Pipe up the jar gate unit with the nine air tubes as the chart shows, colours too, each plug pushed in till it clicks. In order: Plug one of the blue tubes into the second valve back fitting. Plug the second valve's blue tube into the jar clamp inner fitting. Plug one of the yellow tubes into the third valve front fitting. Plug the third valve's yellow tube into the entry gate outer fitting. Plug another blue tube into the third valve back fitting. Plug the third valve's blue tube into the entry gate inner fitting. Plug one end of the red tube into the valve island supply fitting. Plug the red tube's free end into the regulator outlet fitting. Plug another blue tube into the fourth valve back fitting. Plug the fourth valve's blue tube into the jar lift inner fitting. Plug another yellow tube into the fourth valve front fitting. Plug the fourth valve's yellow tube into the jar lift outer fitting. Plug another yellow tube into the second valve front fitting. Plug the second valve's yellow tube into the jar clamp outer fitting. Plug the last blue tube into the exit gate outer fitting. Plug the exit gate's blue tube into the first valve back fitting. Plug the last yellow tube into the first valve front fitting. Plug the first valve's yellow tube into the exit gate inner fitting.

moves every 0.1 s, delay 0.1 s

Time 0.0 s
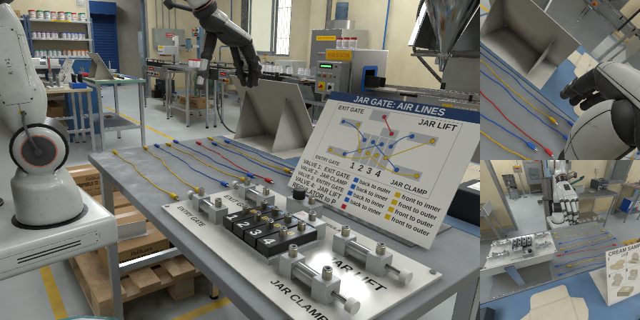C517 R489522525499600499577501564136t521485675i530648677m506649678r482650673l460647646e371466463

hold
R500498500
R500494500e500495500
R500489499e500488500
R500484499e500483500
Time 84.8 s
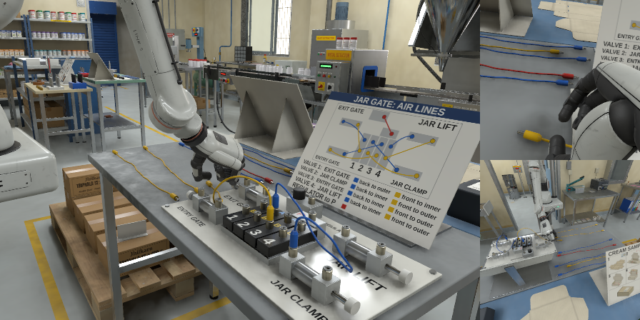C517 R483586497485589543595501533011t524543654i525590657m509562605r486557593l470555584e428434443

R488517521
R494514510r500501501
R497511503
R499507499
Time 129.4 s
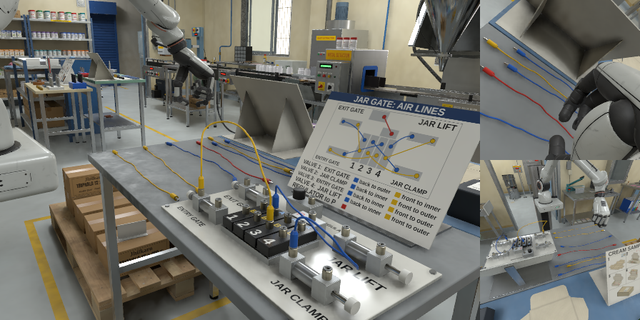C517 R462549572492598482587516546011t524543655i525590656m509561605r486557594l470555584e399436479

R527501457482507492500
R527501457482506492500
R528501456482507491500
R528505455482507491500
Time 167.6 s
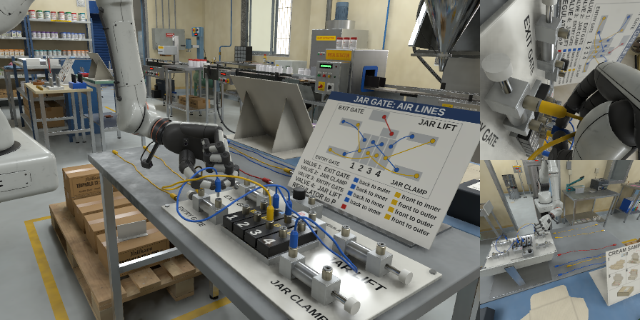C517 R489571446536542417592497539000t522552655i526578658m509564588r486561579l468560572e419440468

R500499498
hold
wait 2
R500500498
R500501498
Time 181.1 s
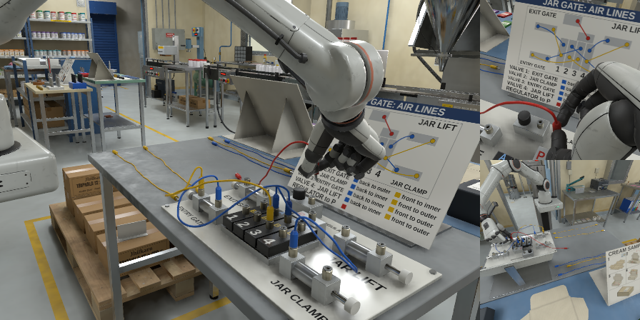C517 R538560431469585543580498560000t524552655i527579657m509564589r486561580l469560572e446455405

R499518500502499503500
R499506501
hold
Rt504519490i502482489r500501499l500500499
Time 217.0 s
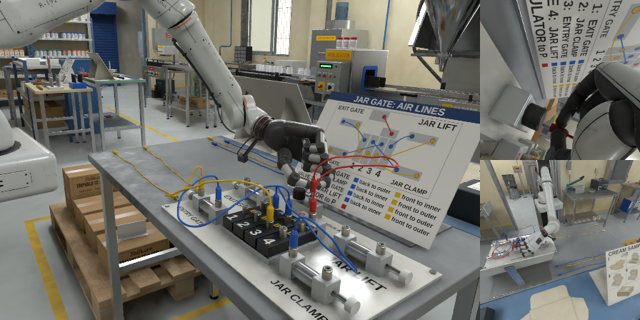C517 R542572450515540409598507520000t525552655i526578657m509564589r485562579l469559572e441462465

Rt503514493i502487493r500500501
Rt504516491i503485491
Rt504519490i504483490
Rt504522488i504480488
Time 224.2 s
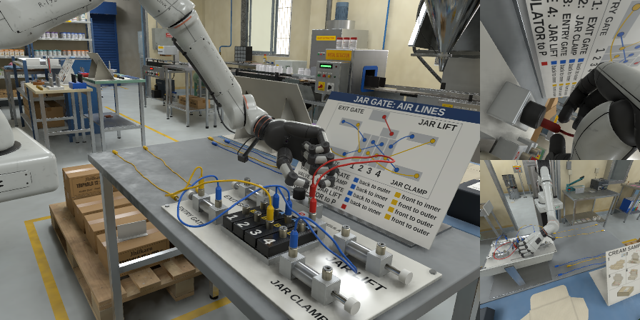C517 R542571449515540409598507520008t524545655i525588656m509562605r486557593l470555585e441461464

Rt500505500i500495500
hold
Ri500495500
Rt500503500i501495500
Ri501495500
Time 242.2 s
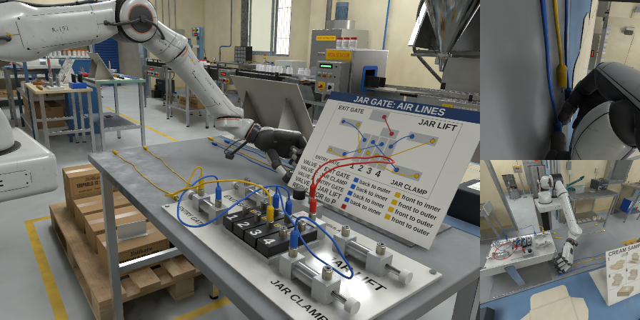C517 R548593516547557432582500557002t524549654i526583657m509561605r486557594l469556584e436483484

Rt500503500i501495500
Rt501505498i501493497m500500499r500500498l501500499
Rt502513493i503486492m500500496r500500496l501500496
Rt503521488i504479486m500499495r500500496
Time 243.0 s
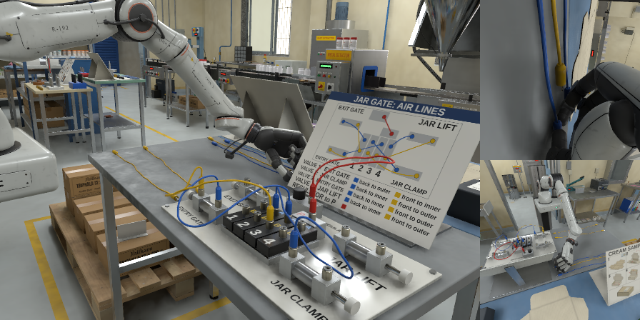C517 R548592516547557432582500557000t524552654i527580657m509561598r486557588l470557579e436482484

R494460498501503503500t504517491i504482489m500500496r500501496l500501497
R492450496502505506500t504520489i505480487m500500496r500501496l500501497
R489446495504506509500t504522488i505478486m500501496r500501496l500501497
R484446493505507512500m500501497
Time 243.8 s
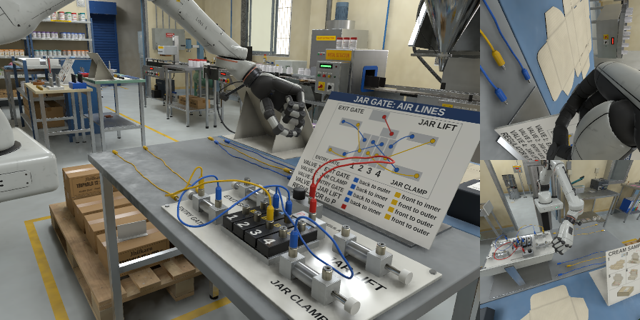C517 R535557511524571434586516549000t525558652i527573653m509563589r486559580l469559572e427451474

R483481467508506518500t500499501i499502502r500498512
R490488467508505516500t501509495i501491495m500500505r500500504l500499504
R497494481505503509500t503518490i504482489m500500496r500500496l500501497
R499499494t503520489i504480488l501501496
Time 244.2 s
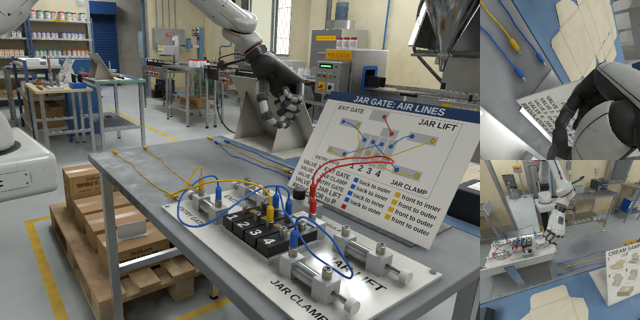C517 R526549499502581442583531546000t524557654i527575656m509561604r486557593l470555584e424440463

Rt502515492i503485491m500500495r500500496l502501496
Rt502509495i502491494m500500496r500500496l501501497
R499499499500500500500t501506497i501494496
R499498499t501500498i501500498m500500501r499500500l501500500
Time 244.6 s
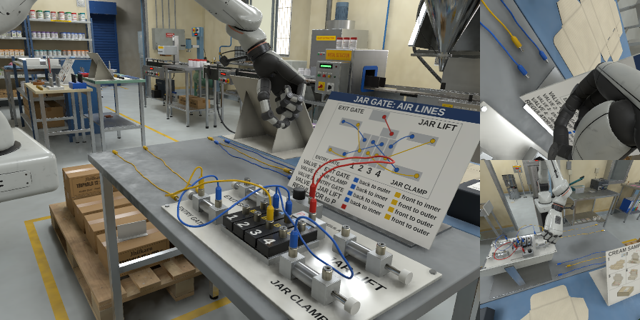C517 R526549498499582443583533546000t524558653i527573656m509561597r486557587l471557578e425440462

Rt500490501i499511500m500500503r500500503l501499503
R499498499t500483503i498518501m500500503l500499506
R499498501t500485502m500501507r500500503
R498498512t500493500r500500503
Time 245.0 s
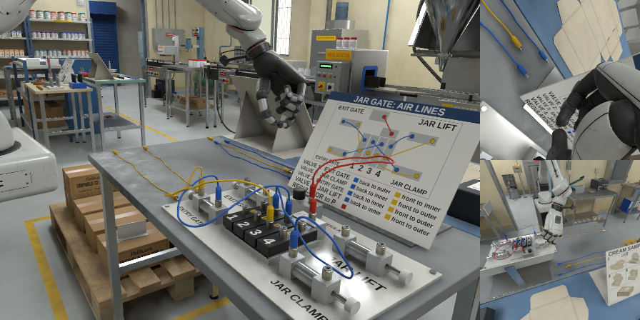C517 R526548498499582443582533546002t524549654i526584656m509561599r486557589l470556581e424440462

R498501524500500499500r500500503l500500502
R508507534498498495500i499500500r500500503
R518515536496497490500t500501500i499499500m500500501
R521525529495496486500
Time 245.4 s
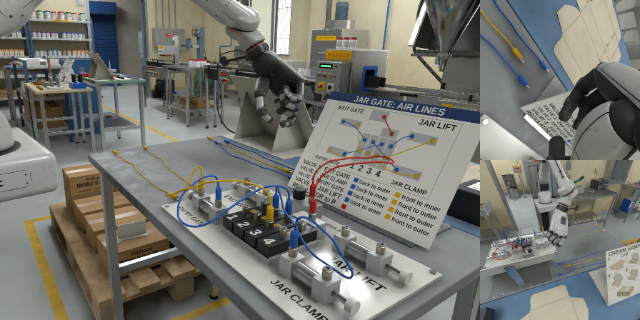C517 R527549508502581442583531546014t524542654i525592657m509562605r486557592l470556584e426444467

R518532518494495483500
R513535511494494481500
R509537508494493481500
R506540507494493482500
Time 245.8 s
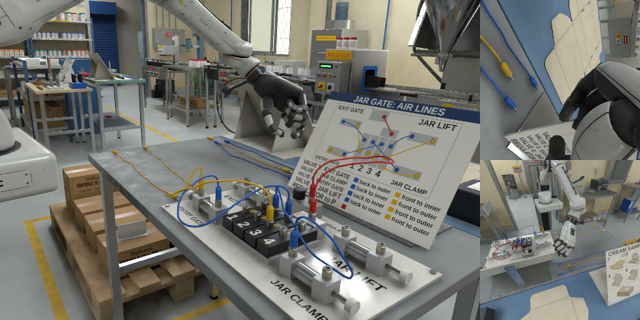C517 R537562517523573435586517549013t524543654i524591657m509562605r486557593l470556585e429457477

R505544507494494483500t500501500
R505541505495495487500
R504531503497497492500
R502517501499498496500
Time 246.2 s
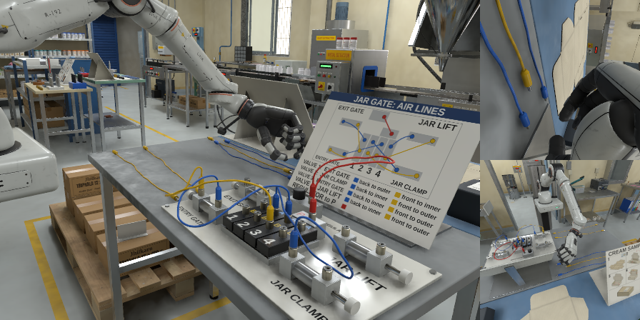C517 R541579520542560432584503554012t524543654i524591657m509562605r486557593l470556585e431471484

R501505500
hold
hold
R501507495500499500500
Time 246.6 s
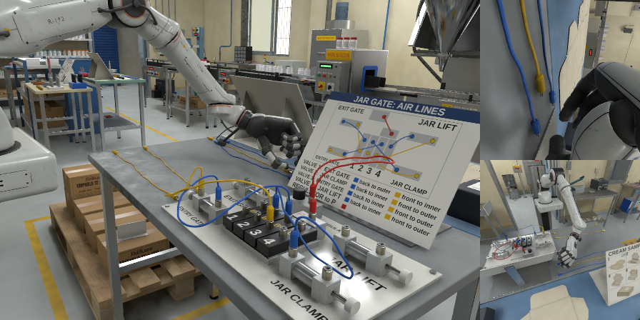C517 R541584520546557432583500556012t524543654i524591657m509562605r486557593l470556585e431475486

R501515493500498500500
R501518494
R500514497
R499510498
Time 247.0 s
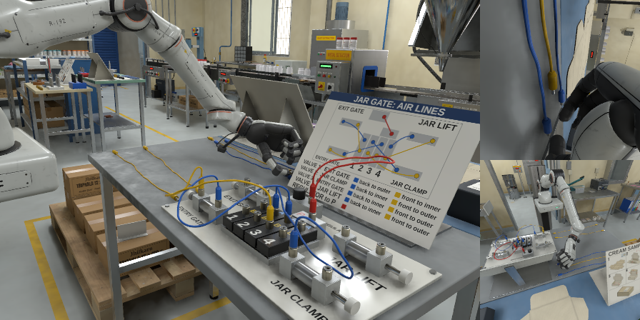C517 R542589518547557433582501557012t524543654i524591657m509562605r486557593l470556585e433478486

R499507499
R500505499
R500503499
R500501499t501499500
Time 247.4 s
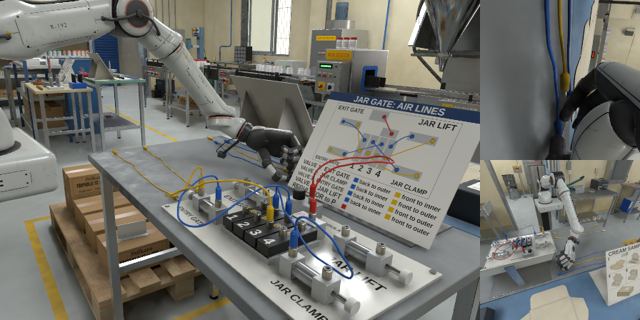C517 R542593518547557433582500557012t524544654i524591657m509562605r486557593l470556585e433481486

Rt501502500i500497499m500500498r500500499l500500499
Rt501505499i501494498m500499495r500500496l501500496
Rt501506498i501494497
Rt502507498i501493498m500500495r500500496l501501496
Rt502512495i502489495m500500495r500500496l501501496
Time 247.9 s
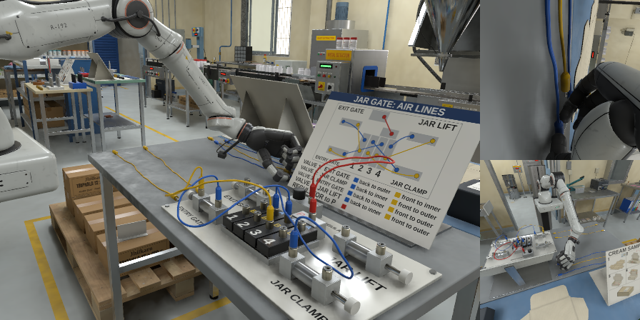C517 R542593518547557433582500557005t524547653i525586655m509561601r486557590l470556581e433481486

R499500499t503518492i503483491m500500496r500500496
Rt502517493i503484492m500500496r499501496l500501497
R499499499t502517493i503483492m500500496r499501496l500501497
R499495499t503518492i504482491m500500496r500501496l500501497
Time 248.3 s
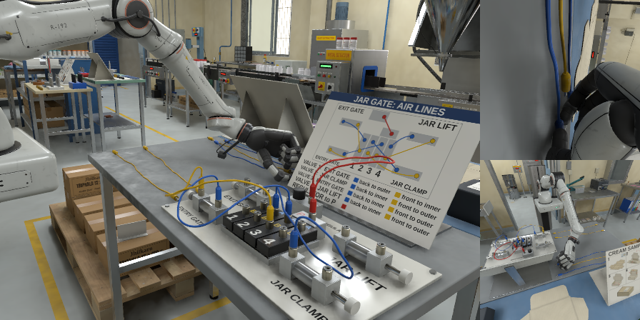C517 R542593518547557433582500557000t524553652i526582654m509561595r486557585l470557577e433481486

R499489498t503519491i504480490m500501497r500501497l500501497
R497476497500501501500t502516493i501483492m500501497r500501497l500501497
R495466496500502502500m500502498r499502498
R495451496502505505500t504518490i501482489m500502498l500501499
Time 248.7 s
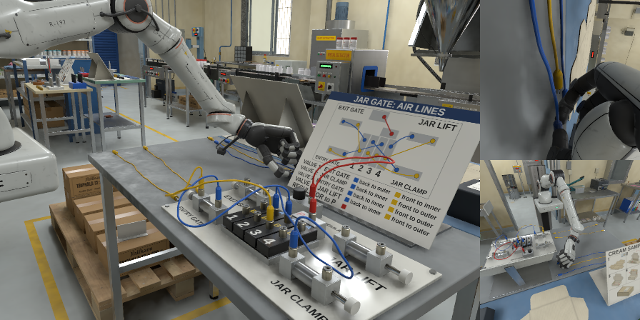C517 R541588518546558432582501557000t524553653i528581656m509562591r486558581l469559573e432476485

R492447494503507508500t504520489i501480488r499502499
R489443492504507511500
R485446488505507514500t504522488i499479487
R481453484505506516500t505522488r500501500
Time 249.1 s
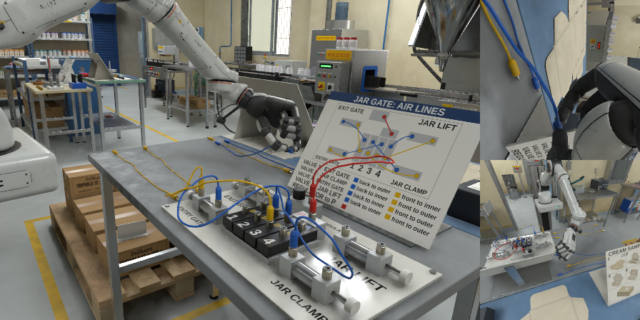C517 R537567515535564432586507551000t524553654i528581656m509564589r485560579l469560572e428459480

R478461479506506518500
R482471471507506519500
R489480465507506518500
R494487462508507517500
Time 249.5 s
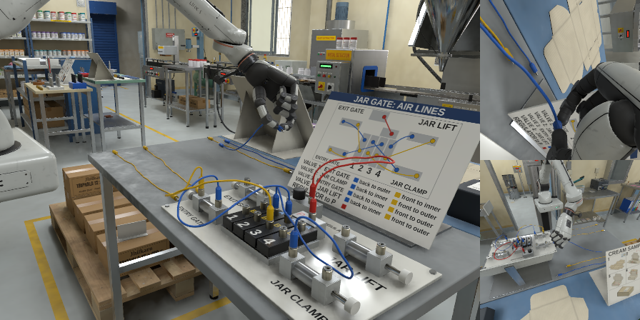C517 R528551507513576437586523546000t524553654i528581656m509564589r486561579l469560572e424444469

R498491461510507517500
R501494461512506516500
R504496460513506514500
R504498460514506513500
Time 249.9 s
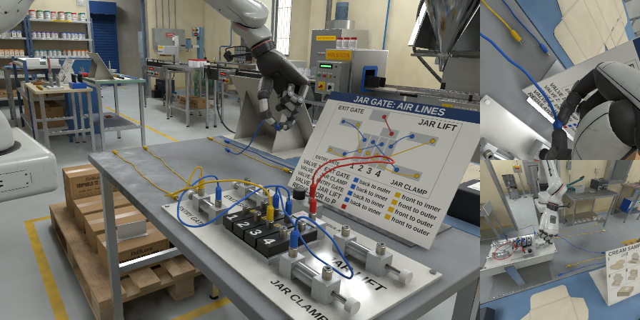C517 R525548492489585448582537543000t524553654i528581656m509564589r486561579l469560572e426438457

R505498461515506512500
R505498461516506509500
R505498461517506508500
R504499461518506506500
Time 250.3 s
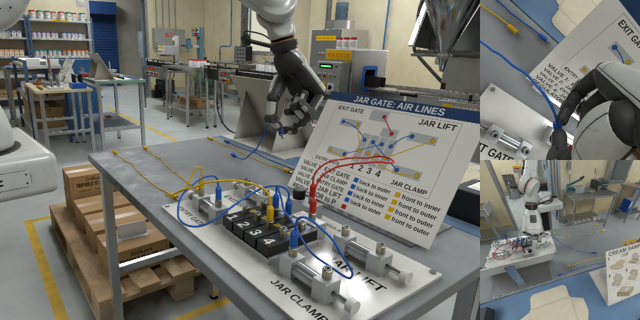C517 R525548476471591469580541545000t524553654i528581656m509564589r486561579l469560572e430437445

R505499460518506504500
R504499459518506503500
R504499460518507501500
R503500459518508499500
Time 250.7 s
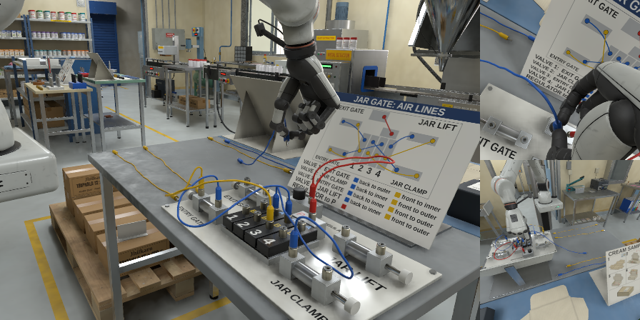C517 R526548461464593496581534548000t524553654i528581656m509564589r486561579l469560572e432436432

R503499459517509498500t506523487
R503501458516510497500
R503504457515511496500
R502508456514511495500
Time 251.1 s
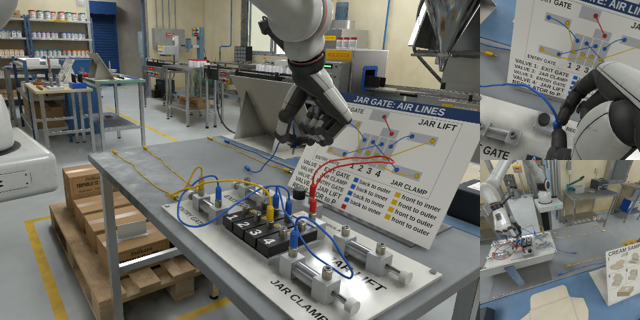C517 R528549445468592524588519544000t525553654i528581656m509564589r486561579l469560572e431435419

R502514456514512495500
R502524458513513496500
R501534461511513497500
R501534473508510498500
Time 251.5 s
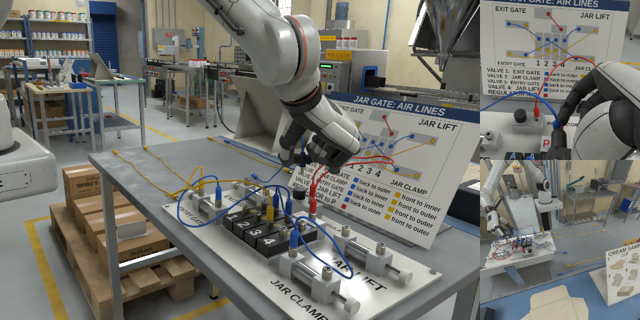C517 R530555427481586547595504530000t525553654i528581656m509564589r486561579l469560572e433439406

R500529484505506499500
R499516494502503499500
hold
hold
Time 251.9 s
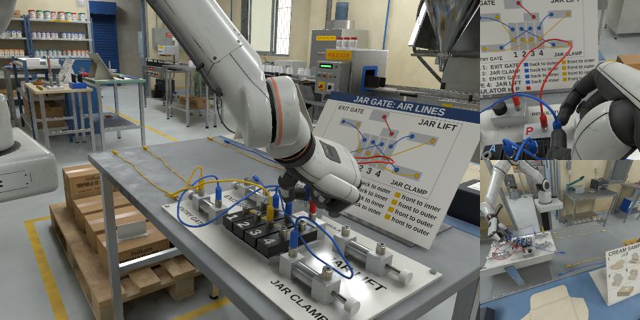C517 R531567419488581557598500521000t525553654i528581656m509564589r486561579l469560572e437446399

Rt505519489i502482490r500501499
Rt504515492i501486493m500501498r500502498l500501498
Rt503511495i500490496
R499499501i501491496m500500499r499500499l501500500
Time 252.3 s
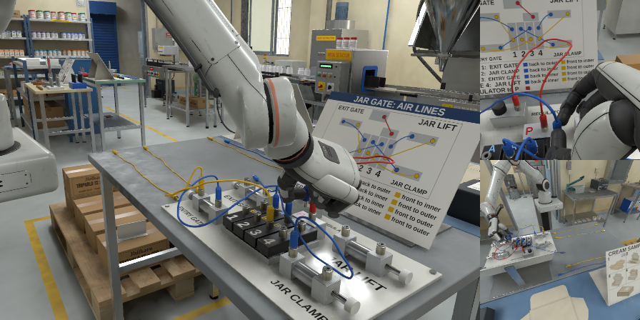C517 R531567419489582556598500520000t526553654i527581656m509564588r486562579l468560572e437446399

R498499503i501491496m500499501r499499501l501499501
hold
hold
hold
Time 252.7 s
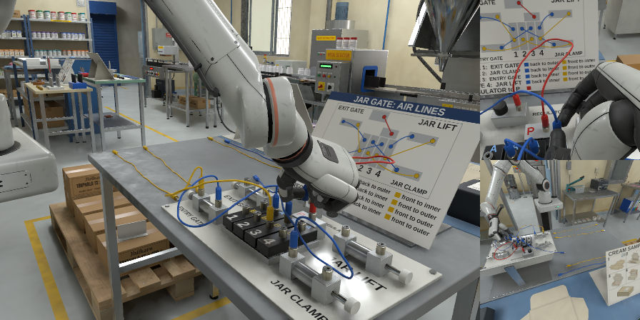C517 R531567420489582556598500520000t526552655i526580656m509564588r485561579l468560572e437445400

hold
hold
R498508500501500501500
R497517499502500502500
R497518499t502513493i502490495m500500501
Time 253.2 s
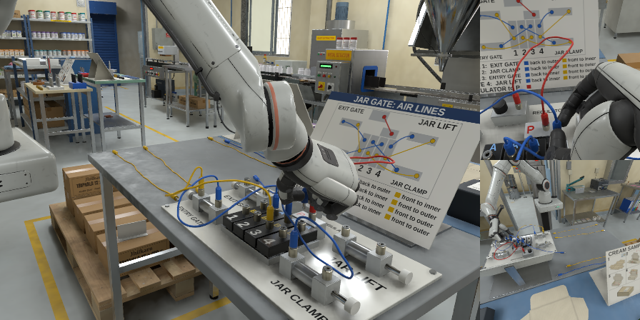C517 R530569420488581557598501520000t526552655i526580656m509564588r485561579l468560572e437446399

R498511500
R499504500t502515492i502488494
Rt502512494i502491496
R499499500
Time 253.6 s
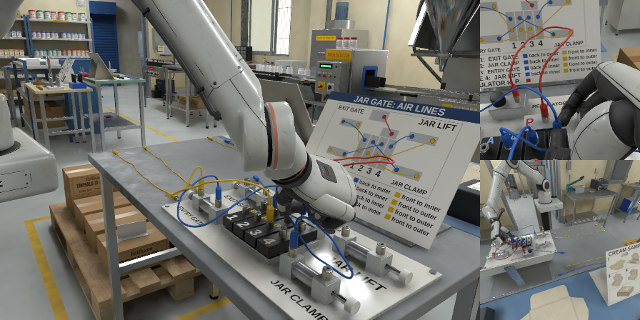C517 R530574420487580558598501520000t526552655i526580656m509564589r485561579l468560572e440450398

hold
hold
R499501501
R499502501
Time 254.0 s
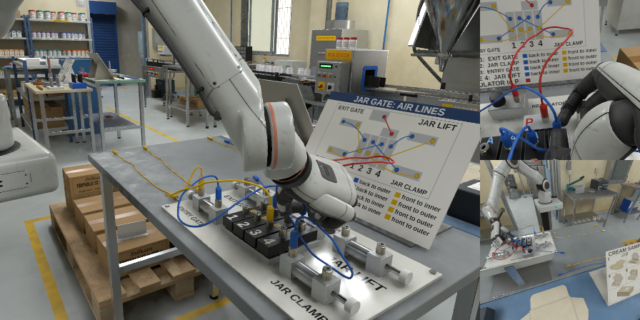C517 R530574420487581558598501520000t526553655i527581656m509564589r485561579l468560572e440450398

R499503500
R499502500
hold
hold
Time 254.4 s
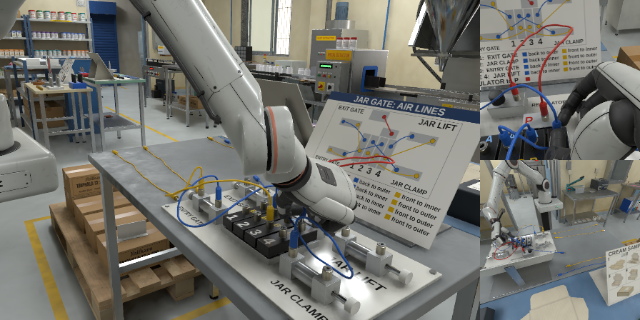C517 R530575420487581558598501520000t526552655i527581656m509564589r485561579l468560572e440451398

R498503500
R498505500
R498508500t501513493i501490495
R498510500t501515492i502488494
R498510500t501517491i502486493
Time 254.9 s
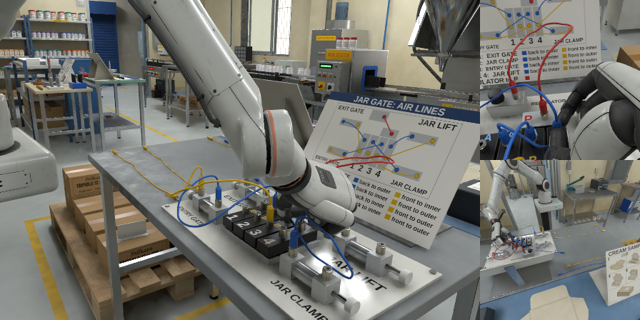C517 R530577420487581558598501520000t527553654i526581656m509564589r485561579l468560572e441452397

R498512501t501519490i503484492
Rt501521489i503482490
R498508502t500522488i504479487
hold
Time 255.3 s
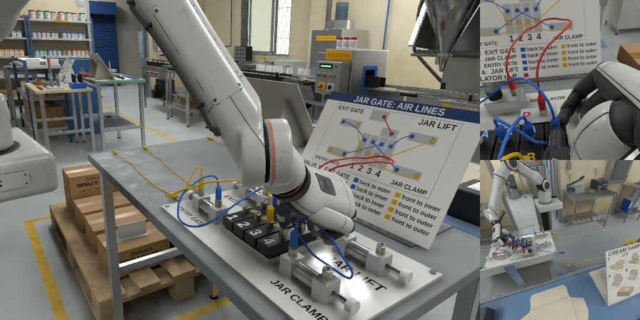C517 R530579419487581558598501520000t528553654i528581656m509564589r485561579l468560572e442454397

hold
Rt502522489
hold
hold
R498501502
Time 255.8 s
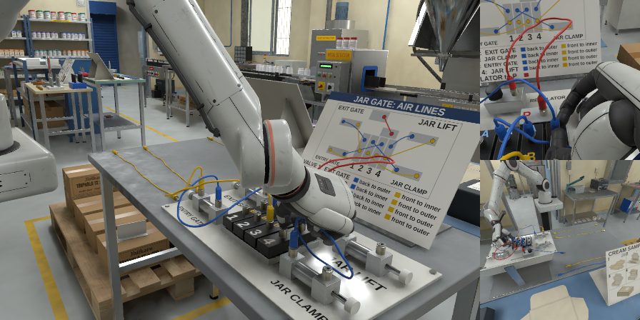C517 R530579419487580558598501520000t526553653i528581656m509564589r485561579l468560572e442454397

R498498502
R499496502500500500500
R499495502
hold
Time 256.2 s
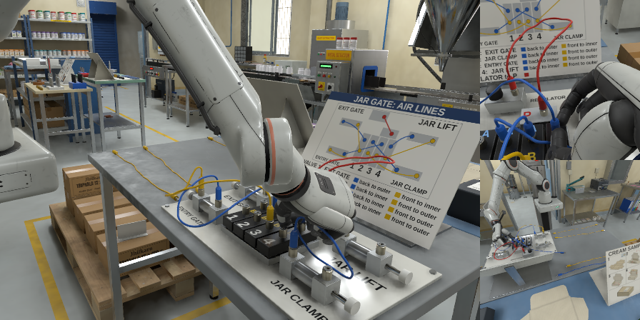C517 R530579419487581558598501520000t525554654i527581657m509564589r485561579l468560572e442453397

hold
Rt504521488
hold
hold
R500500501
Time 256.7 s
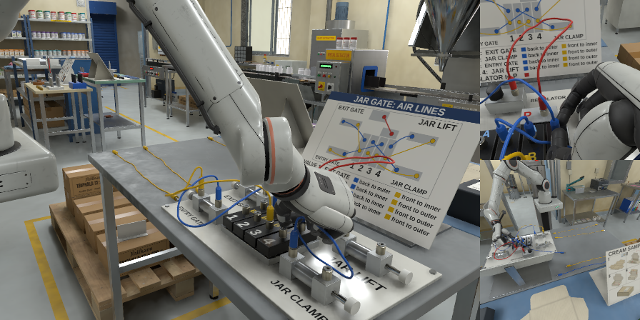C517 R530579419487581558598501520000t525554654i527581657m509564589r485561579l468560572e441453397

R500503501500500500500
R499505501
R499506501t505521488
hold
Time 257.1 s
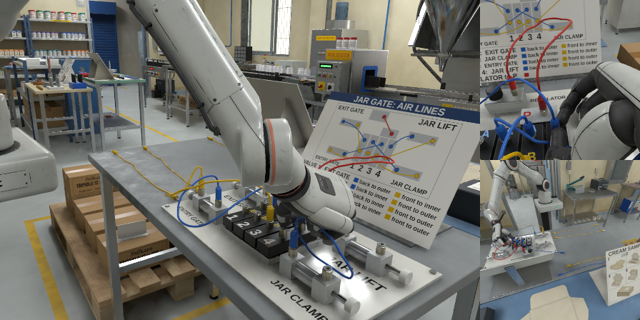C517 R530579419487580558598501520000t526554654i527581657m509564589r485561579l468560572e442453397

hold
hold
R498503502t502511495i501488494
R498501502t499500500i500499500l500500501
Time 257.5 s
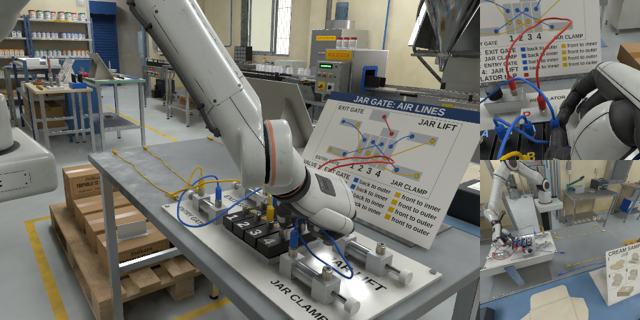C517 R530579419487580558598501520000t527554654i528581657m509564589r485561579l468560572e442454397

R498500502500500500500t500499500i500501500l500500501
R498499501t500498500i500502500l501500500
R499496499t500497500i500503500l501500499
R500492497t500497500i500503500
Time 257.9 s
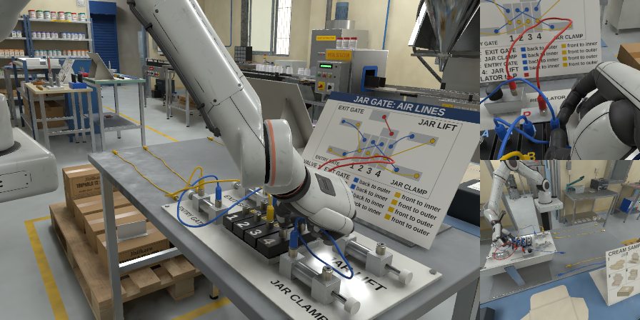C517 R530579419487580558598501520000t526552654i527582657m509564589r485561579l468560572e442453397

R501482493t500493500i499507500m500499506r501497504l501497503
R501472490t499494500i498506500m500499508r501496506l502496505
R501460492i498504500m500500508r500497509l501498506
R499453499499500500500t499498501m500500508r500500506l501499504
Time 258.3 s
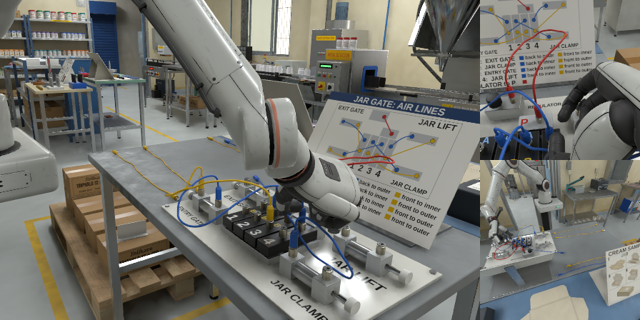C517 R530570416488580558598501520010t526545654i526589657m509563596r486558584l469556576e439450397

R496453513498500500500i499500500m500499507r500500504l501499507
R493460527498499500500m499499506r500500503
R490474541498499500500r500500503l500501504
R489488549498499500500m500500502r500500503l500500502
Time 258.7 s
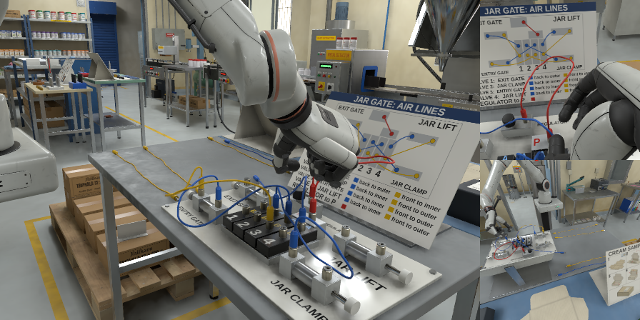C517 R529552423488582556598501520011t525544655i525590657m509562604r486557590l470555583e430438403

R488497552498499499500r500500503
R488501552l501500501
R487503552498500499500
R487503552
